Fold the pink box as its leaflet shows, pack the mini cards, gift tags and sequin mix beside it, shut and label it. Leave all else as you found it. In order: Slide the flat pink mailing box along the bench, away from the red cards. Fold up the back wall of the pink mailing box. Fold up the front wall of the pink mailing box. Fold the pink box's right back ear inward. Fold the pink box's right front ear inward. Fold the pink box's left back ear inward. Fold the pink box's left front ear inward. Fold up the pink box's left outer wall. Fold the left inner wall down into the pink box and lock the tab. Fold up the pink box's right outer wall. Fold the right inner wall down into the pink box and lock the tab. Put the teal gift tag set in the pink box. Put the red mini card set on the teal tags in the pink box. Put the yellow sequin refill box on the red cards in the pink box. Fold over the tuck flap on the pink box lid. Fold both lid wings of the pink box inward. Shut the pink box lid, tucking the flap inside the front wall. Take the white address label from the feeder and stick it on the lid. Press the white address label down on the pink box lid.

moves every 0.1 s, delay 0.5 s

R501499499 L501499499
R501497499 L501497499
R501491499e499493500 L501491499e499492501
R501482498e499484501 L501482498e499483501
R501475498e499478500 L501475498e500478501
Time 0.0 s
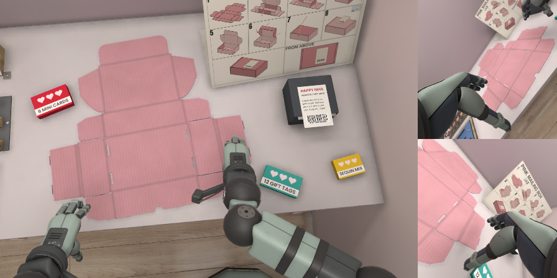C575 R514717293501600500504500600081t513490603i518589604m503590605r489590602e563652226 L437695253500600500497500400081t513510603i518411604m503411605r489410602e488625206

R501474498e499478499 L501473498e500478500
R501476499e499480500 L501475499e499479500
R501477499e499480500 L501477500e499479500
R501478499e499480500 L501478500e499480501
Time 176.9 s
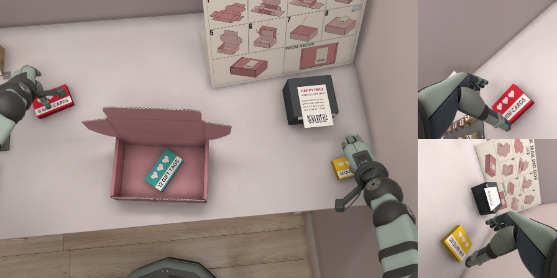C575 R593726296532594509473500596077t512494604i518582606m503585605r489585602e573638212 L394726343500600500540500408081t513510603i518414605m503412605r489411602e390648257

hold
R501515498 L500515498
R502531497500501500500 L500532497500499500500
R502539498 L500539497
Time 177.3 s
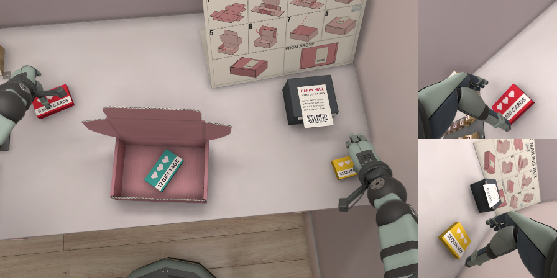C575 R593726296533594509474500596078t512494604i518583606m503585605r489585602e572638212 L393726343500600500540500408081t513510603i518414605m503412605r489411602e390648257

R501536500 L501536499
R499526499 L500526498
R499515498t500502500i500503499m500498500r500498500 L500515498t500499500i500499500m500502500r500502500
R499507498i500500499m500497500 L499507498t500498501i500501500m500501500
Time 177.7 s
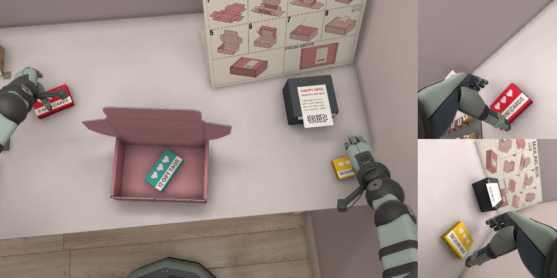C575 R594733295533594508474500597078t512494604i518583606m503585605r489585602e573642214 L393732342500600500541500409081t513510603i518414605m503412605r489411602e391652258

R500504498t500504501i500502499m500499500 L500505498t500492502i500504501m500504500
R500502500t500501500i500504499m500499500 L500502499t500499500i500499500m500501500
Ri500502499
R499499499t500502500i500504499m500499500
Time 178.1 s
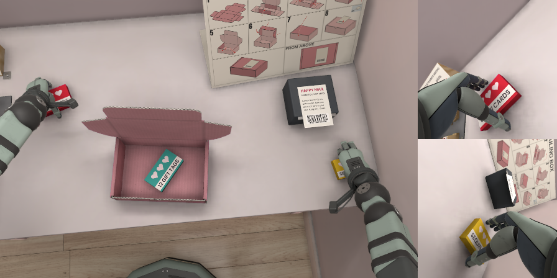C575 R594745295533594508474500597077t512494605i518583606m503585605r489584602e573649218 L394744342500600500541500409081t513510604i518414605m503412605r489411602e392659260

Rt500507501i500499500m500497500r500496500 Lt500498500i500501500m500502500r500503500
Rt500511501i500496501m500496500 Lt500493500i500505500m500505500r500506500
Rt501510501m500496500r500496500 Lr500506500
Rt500495499i500502499m500499500r500499500 Lt500494500i500505500m500505500r500506500
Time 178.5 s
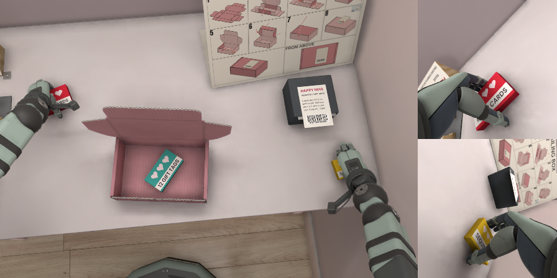C575 R594746295533594509474500597074t512497605i518583606m503583605r490583602e573651218 L394746342500600500541500409079t513506604i518414605m503414605r489413602e392660260

Rt500495499i500500499m500497500r500496500 Lt500493500i500505500m500505500r500506500
Rt500497499i500499499m500495500r500495500 Lt500493500i500505500m500505500r500506500
Rt500501499i500497499m500495500r500495500 Lt500494500i500505500m500505500r500506500
Rt500502500i500496500m500495500r500495500 Lt500499500i501500500m500505500r500501500
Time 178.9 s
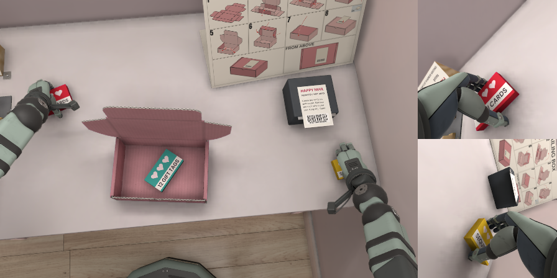C575 R594746295533594509474500597062t513506606i517581606m503579605r490579602e573650218 L394746342500600500541500409071t513501604i518418605m503418605r489418602e392660260

Rt500503500i500495500m500495500r500495500 Lt499494500i500502500m501500500r500501501
Rt500504500i500494500m500495500r500495500 Lt499489501i500504501m501500500r500502501
Rm500495500r500495500 Lt500484500i499507501m500501500
Rt500503500i500495500m500495500r500495500 Lt500486500m500503500r501501500
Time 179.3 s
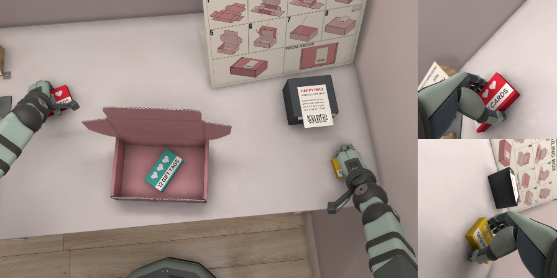C575 R594746295533594508474500597064t513502605i517581605m503576605r490575602e573650218 L394746342500600500541500409062t513497604i518423605m503422605r489423602e392660260

Rt500499500i500494500m500499500r500495500 Li500507500m500504500
Rm500501500r500501500
Ri500495500r500501500 Lr500502500
Ri501495500
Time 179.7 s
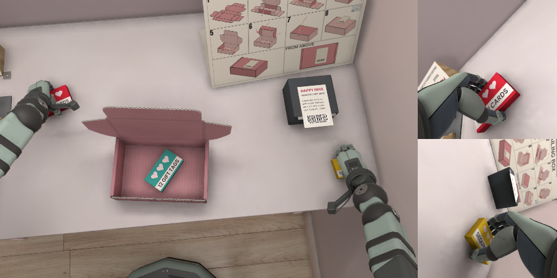C575 R594746295533594509474500597054t513505605i517575605m503570605r490569602e573650218 L394746342500600500541500409060t513495605i518423606m504422605r489423602e392660260

Ri501495500
Ri500495500
Rt500503500i500499500m500499500
Rt500508500i500497500m500498500r500499500
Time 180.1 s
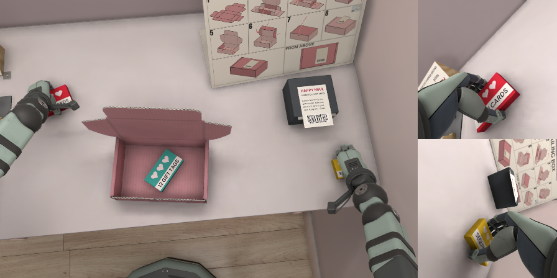C575 R594746295533594509474500597053t513504605i517570605m503569605r490568602e573650218 L394746342500600500541500409060t513495605i518423605m504423605r490423602e392660260

Rt500513500i500495500m500496500r500498500
Ri500494500
Rt500512499i500492499m500496499
Ri500491499m500496499r500498500
hold
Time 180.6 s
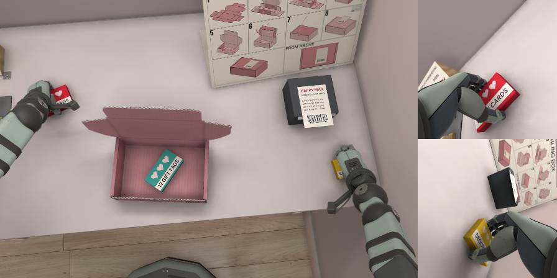C575 R594746295533594509474500597050t513505605i517568605m503568605r490568602e573650218 L394746342500600500541500409060t513495605i518423605m504423605r489423602e392660260

Ri500492499
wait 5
L499500499
hold
hold
R500494499 L500494499
R500487499 L500486499
R500474499 L500473499
R499463498 L499464498
R499458498e499478489 L499459498
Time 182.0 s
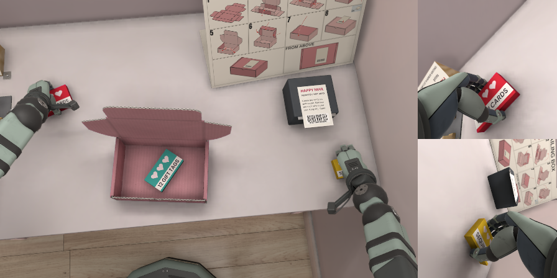C575 R594746295533594509474500597048t513507605i517567605m503567605r489567602e573650218 L393746342500600500541500409060t513495605i518423605m504423605r489423602e392660260

R498461498 L500462495500501500500
R487475498500498500500 L507475481500508500500
R475489496500495500500 L514488465500515500500e469480479
R468495495500493500500 L517495456500519500500e464485475
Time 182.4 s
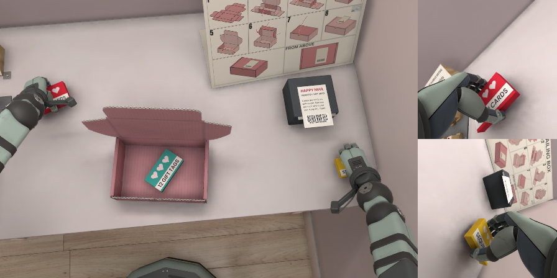C575 R594737295533594509474500597048t513507605i518567605m503567605r489567602e573644215 L394736342500600500541500409060t513495605i518423605m504423605r489423602e391654259

R467495495500493500500 L518495455500519500500t501487500m499503500
R468496495500494500500 L518495454500519500500
R469497495500494500500 L518496455499519500500
R469496494500494500500 L519496456499520500500
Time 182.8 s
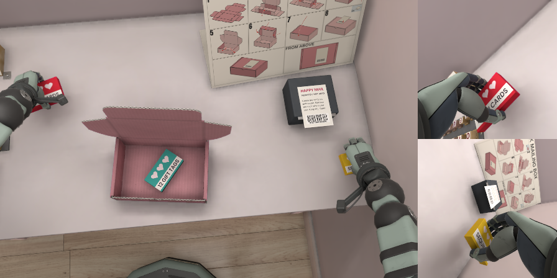C575 R589726294533594510471500596048t513507605i518567605m503567605r489567602e572636211 L397725335500600500530500405060t513495605i518423605m504423605r489423602e383644252

R469496494500494500500 L519496456499520500500
R469497494500494500500 L518495455500519500500
R469496495500493500500 L520495457500519500500e479506480
R468496495500493501500 L527497464499519500500
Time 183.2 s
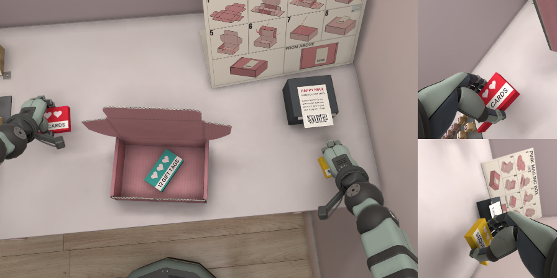C575 R575724293532594513462500593048t513507605i518567605m503567605r489567602e569632211 L404723316500600501502501400060t514495605i518423605m503423605r489423602e370639241

R469497495500494501500 L535498473499520500500
R470498495500494500500e493496503 L542499485499520500500
R470497495500494500500e493496503 L546499495500519500500
R470496495500494500500 L548500499500519500500
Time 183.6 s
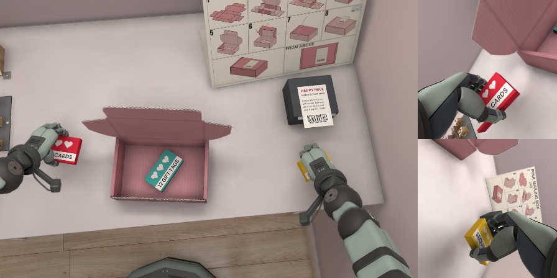C575 R562723291530594516454500589048t513507605i518567605m503567605r489567602e566628211 L412721297500600501474501404060t514495605i518423605m503423605r489423602e360640231

R471496495500494500500 L548500499500519500500
R482498495500496500500 L547500499500519499500t499488499i501507501
R493499497 L547499499500519499500
L547500499500519500500
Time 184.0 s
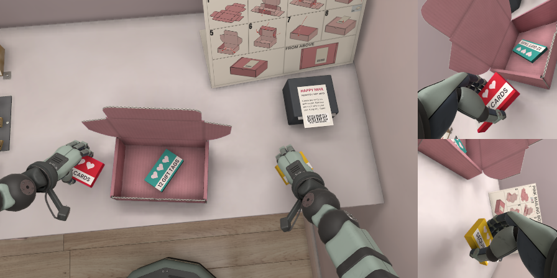C575 R548722290528594518446500584048t513507605i518567605m503567605r489567602e563626212 L429721290499600500447500415060t514495605i518423605m503423605r489423602e365638235

L548500499500519500500
L548500499500515500500
L543501499500510499500e533506516
L526511498e520511513
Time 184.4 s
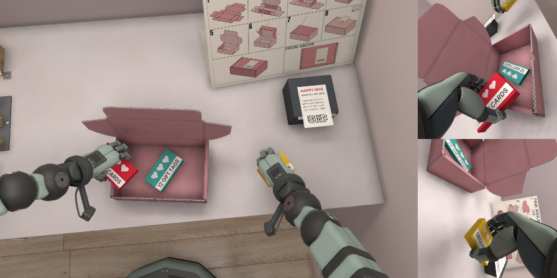C575 R540721288528594520441500581048t513507605i518567605m503567605r489567602e560624213 L449722290500600500425500433060t513495605i518423606m503423605r489423602e378635245

L508521499501501500500e510515511
L499527499501500500500
R499499499 L498528499
L499527500
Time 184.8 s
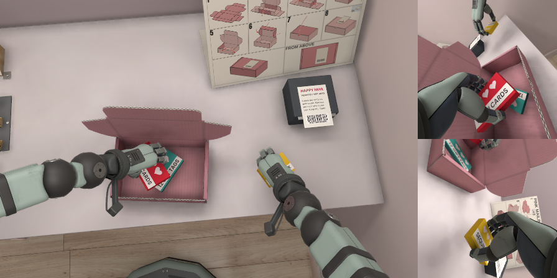C575 R540721288527594520441500581048t513507605i518567605m503567605r489567602e560624213 L469722290500600500412499452060t513495604i519423606m503423605r489423602e394635253

L499525500
L500518499
L499510499
L499504499
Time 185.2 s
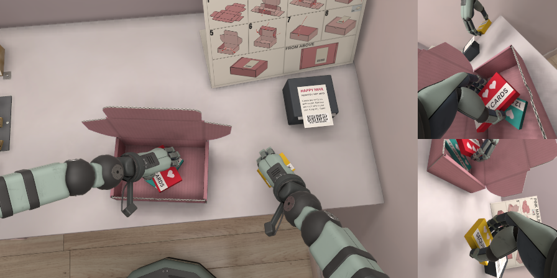C575 R540721288527594520441500581048t513507605i518567605m503567605r489567602e560624213 L472733290500600500412500453060t513495604i519423606m503423605r489423602e397642257

L499502499t500491500i500505500m500503500r500501500
Lt500497500i500502500m500501500
Rt501511500r500498499 Lt500501500i500499500m500499500r500499500
hold
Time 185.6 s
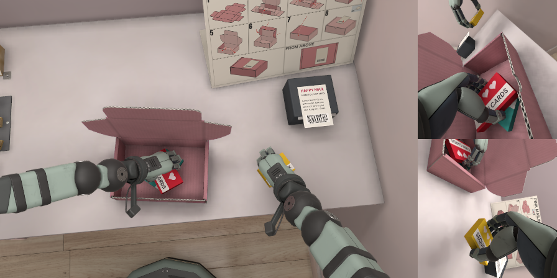C575 R540721288527594520441500581048t513507605i518567605m503567605r489567602e560624213 L472741290500600500412500453060t513495604i519423606m503423605r489423602e399647259

Lt500501500i500499500m500499500r500499500
Li500499500m500499500r500498500
Lt500503500i500497500m500496500r500497500
Lt500508500i500495500m500492500r500493500
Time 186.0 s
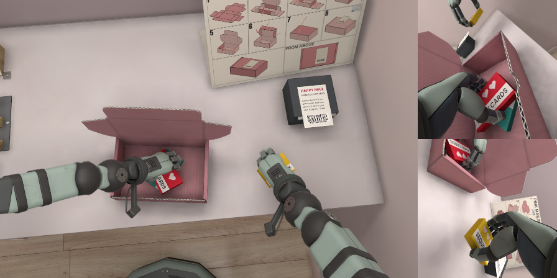C575 R540721288527594520441500581048t513507605i518567605m503567605r489566602e560624213 L472741290500600500412500453061t513496604i519422606m503422605r489422602e399647259

L500499499t500510500i499493500m500489500r500493500
Lt500507500m501490499r500496500
Li499498500m501496500
Li500501500m500502500
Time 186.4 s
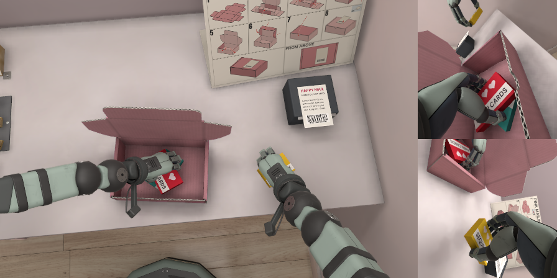C575 R540721288527594520441500581048t513506605i518567605m503567605r489565601e560624213 L472742290500600500412500453065t513498604i519420606m503420605r489420602e399648259

Lm500505500
hold
hold
hold
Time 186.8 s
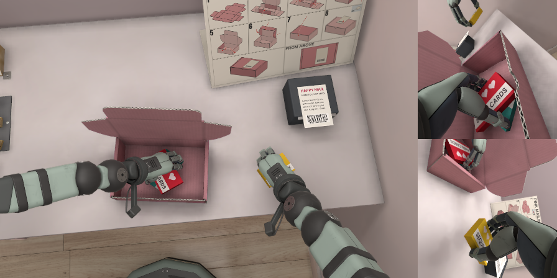C575 R540721288527594520441500581048t513506605i518567605m503567605r489565601e560624213 L472742290500600500412500453081t513507604i518413605m503409605r489414602e399648259

R481494500500497500500 L499494499
R462488500500493500500 L499486499
R453486500501492500500 L499476499
R452486500501492500500 L499469499
R453487501500492500500 L500466498
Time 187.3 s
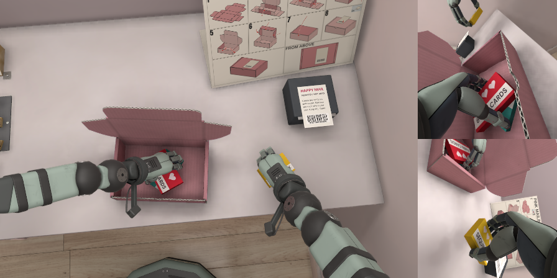C575 R540721288527594520441500581048t513506605i518567605m503567605r489565601e560624213 L472742290500600500412500453080t513507604i518415605m503414605r489414602e399647259

R455489501500492500500 L497467498
R455496500500493500500 L481477495501500499500e476491488
R453502499500492500500 L464488491501500498500
R452507500500492500500t499512499r501500501e476508518 L454495490501499497500
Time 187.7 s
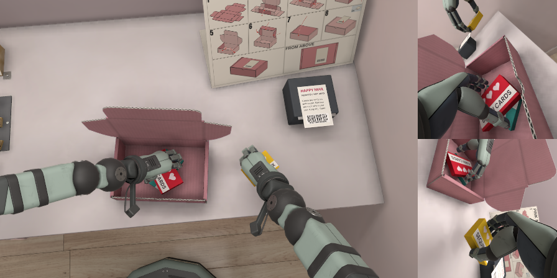C575 R525717289525594523434500575048t513506605i518567605m503567605r489565601e551620216 L472735290500600500412500453080t513507604i518415605m503414605r489414602e397641257

R452510500500492500500e476511518 L452495490501499497500
R454511499500492500500 L453495489502499497500
R455511499500492500500 L455495488502500497500
R455511499500494501500 L455494488501500498500
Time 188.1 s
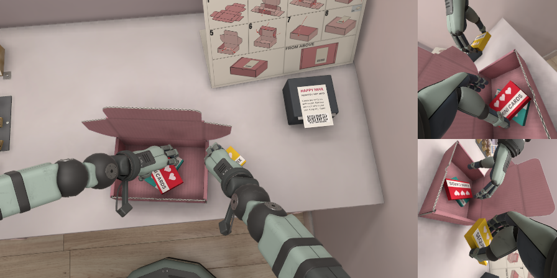C575 R506714290523594525426500567048t513506605i518567605m503567605r489565601e540618221 L467723289501600501412501453080t513507604i518415605m503414605r489414602e387636251

R458512499501495501500 L455495489501499498500
R474519499 L455495489501499497500
R492526499500499500500 L455495489502499498500e464535458
R501529499t501511499r500498500 L456494489502499498500e469548458
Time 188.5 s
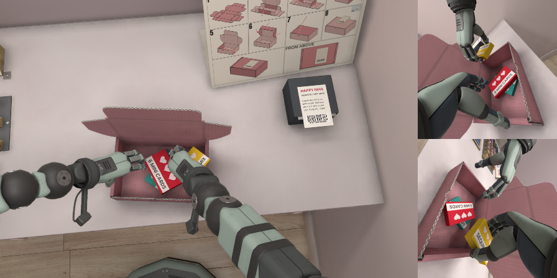C575 R485718291520594528418500558048t512507605i518567605m503567605r490566602e528622228 L446721285506600504413507452080t513507604i518415605m503414605r489414602e367640239

R502528499 L460495490e477556465
R501520499 L475497493500500499500
R501510500
R502504499 L499498499
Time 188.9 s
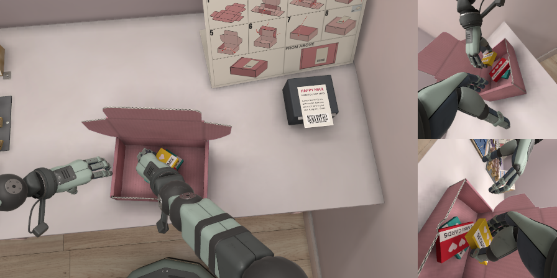C575 R471724291518594529415500553047t512507605i518567605m503567605r490566602e520627232 L429719281510599505414511451080t513507604i518415605m503414605r489414602e354646226

R502502499t500508500i499494500m501498500
Rt500503500i500498500m500499500r500499500
Rt500499500i500501500m500501500r500501500
hold
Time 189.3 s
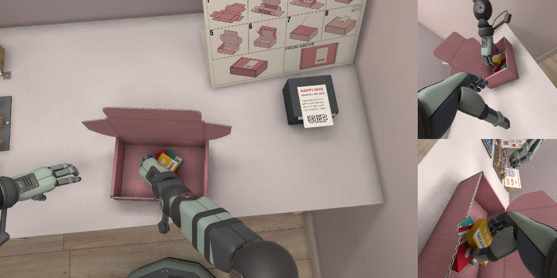C575 R471735291518594529415500553048t513507604i518567605m503567605r490566602e519635237 L413718278513599508414515451080t513507604i518415605m503414605r489414602e343667211

Ri500501500m500502500r500501500
Rt500499500i500501500r500501500
Rt500498500i500504500m500503500r500503500
Rt500494500i500510500m500508500r500509500
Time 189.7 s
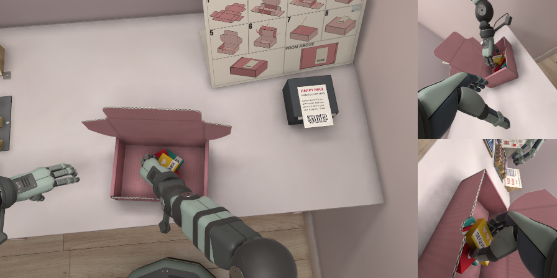C575 R471737291518594529415500553049t513506604i517567605m503567605r490566602e519636237 L413718278512599507414514451080t513507604i518415605m503414605r489414602e343668211

Rt500492500i500514500m500510500r500513500
Rt500495500i500513499m500508500r500510500
Rt500499500i500505499
Rt500502500i500499500
Ri500497501
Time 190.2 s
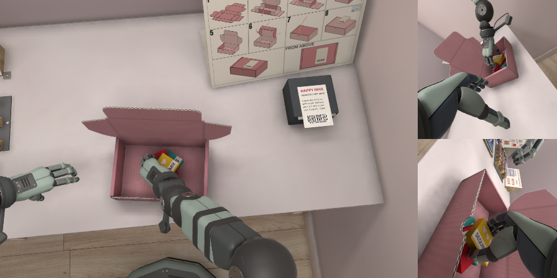C575 R471737291518594529415500553054t513503604i517570605m503570605r490569602e519636237 L413718278512599507414514451080t513507604i518415605m503414605r489414602e343667211

hold
hold
Ri500499500
hold
